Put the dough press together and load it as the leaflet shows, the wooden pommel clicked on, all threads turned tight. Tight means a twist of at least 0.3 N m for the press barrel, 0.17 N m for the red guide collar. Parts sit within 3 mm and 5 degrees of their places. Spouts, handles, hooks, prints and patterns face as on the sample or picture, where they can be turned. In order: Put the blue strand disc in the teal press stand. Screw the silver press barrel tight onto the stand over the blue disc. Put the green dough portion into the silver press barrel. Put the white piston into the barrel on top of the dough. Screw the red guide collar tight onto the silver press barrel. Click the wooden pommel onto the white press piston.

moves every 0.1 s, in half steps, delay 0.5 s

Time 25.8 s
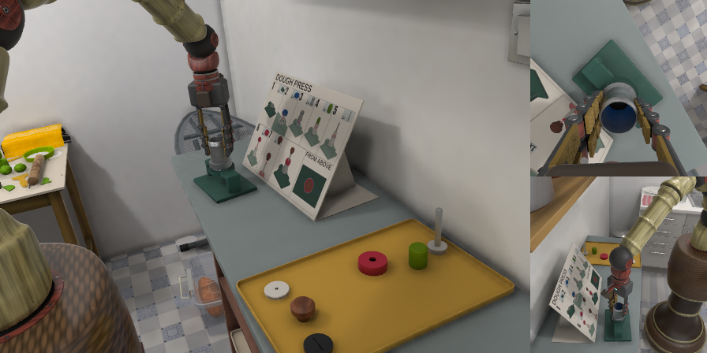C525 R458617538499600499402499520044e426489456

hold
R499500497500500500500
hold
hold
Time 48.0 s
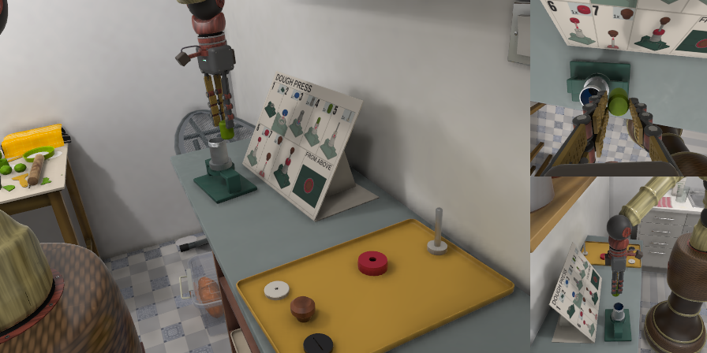C525 R462594534500600499560499420031e424477447

hold
hold
hold
R498496496
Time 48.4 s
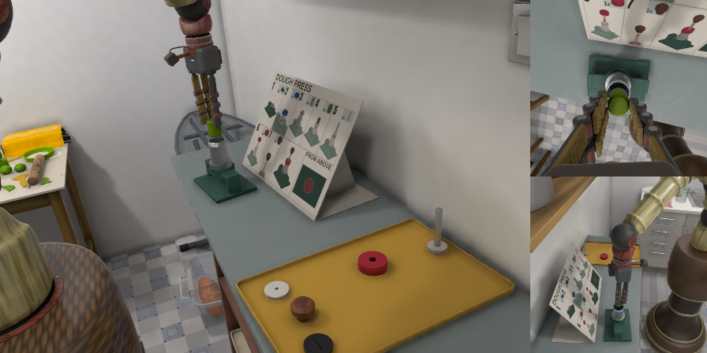C525 R458596538500600499560499420031e423479449

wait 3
R499506497
R499516497
R499522497
R499522497
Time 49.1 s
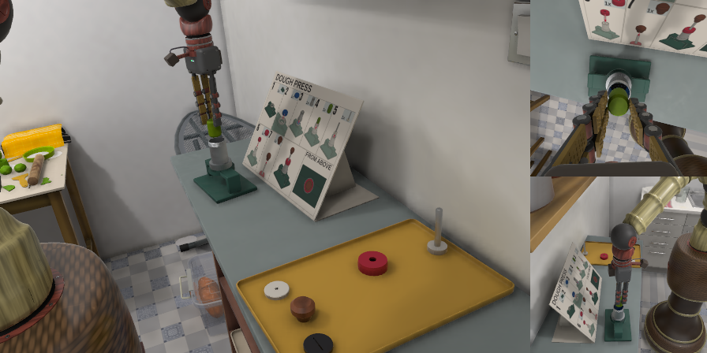C525 R458596538500600500560500420031e423479449

R499524497
R498524496
R498520496
R498516496500500500511
R499510497
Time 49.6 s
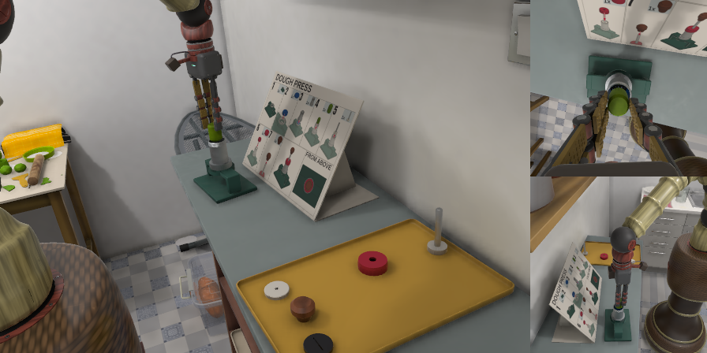C525 R458601538500600499560500420031e424481451

hold
hold
hold
hold
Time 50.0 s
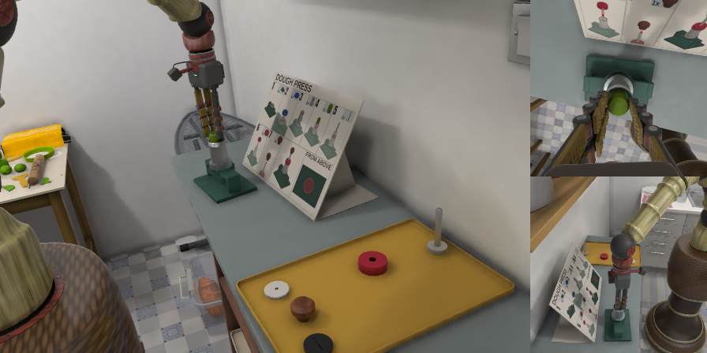C525 R458606538500600499560500420031e424483452

hold
hold
hold
hold
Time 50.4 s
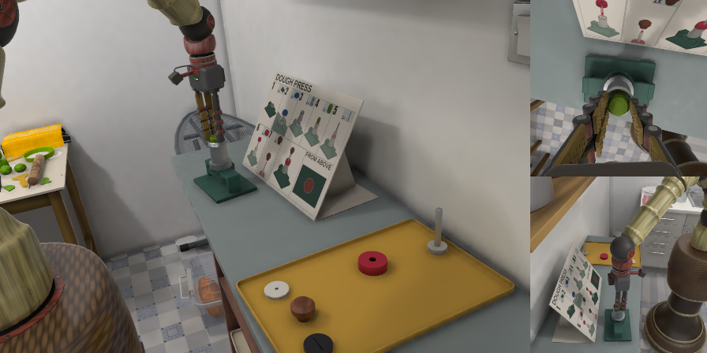C525 R458607538500600499560500420035e425484453

R507484493
R520470484500500500488
R546460470
R568460458
R585464450500502500500
R591470447500504500500
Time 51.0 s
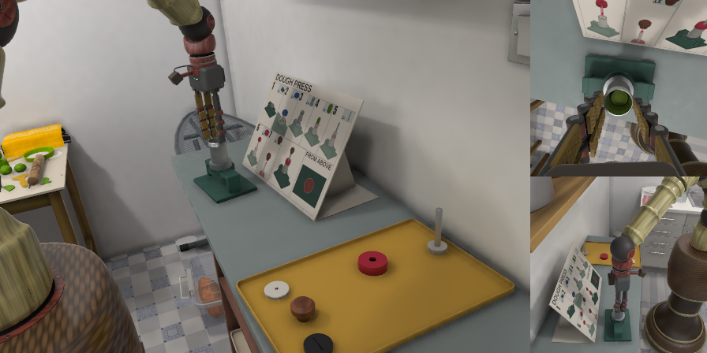C525 R458607538500600499560500420042e425483452

R591476447501506498500
R590478446499506497500
R589480443499506497500
R590484439500508496500
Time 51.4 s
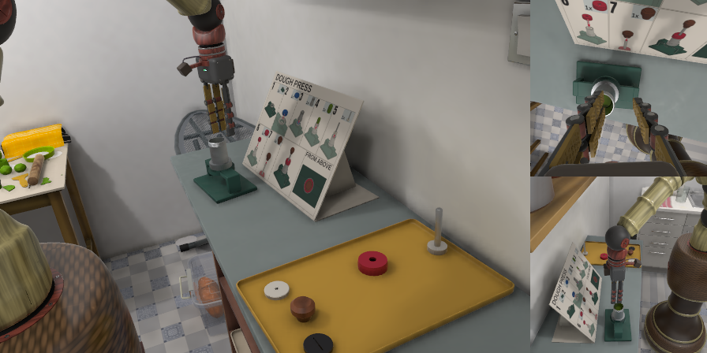C525 R470599531499600500560500420042e430479446

R585488431500508496500
R577494426502508497500
R569502419502508497500
R562510412499508497500
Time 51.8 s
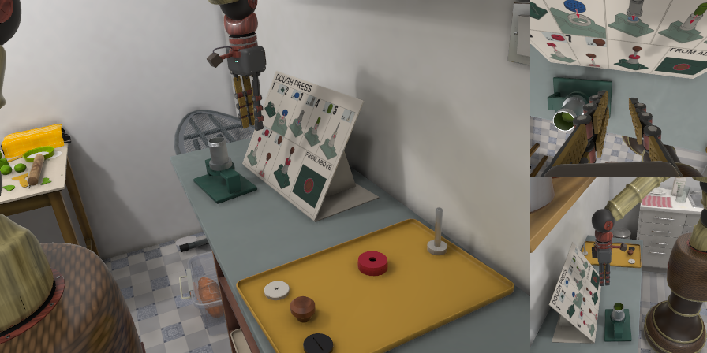C525 R490595520500600500557500418030e438478440

R555514407499508497500
R551518407500508496500
R551518407500506496500
R554516409499506497500
